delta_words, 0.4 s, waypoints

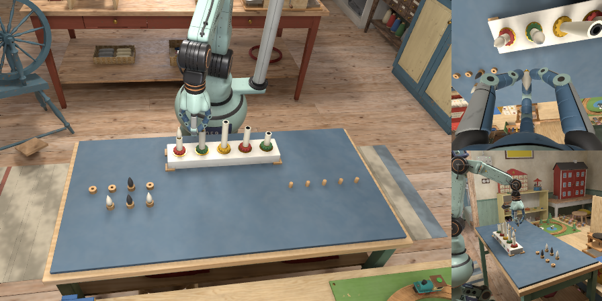R -52 713 838, 0 100 -1, 86 -1 -51, 13, tips 0 -14 146, 13 7 145, -13 7 146. Base. Camera 913, 4 69 72, 100 -6 0

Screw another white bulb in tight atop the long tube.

R right 84 up 29 away 55 ccw 7 tipright 1 close 13t500508496i490493494m510495494
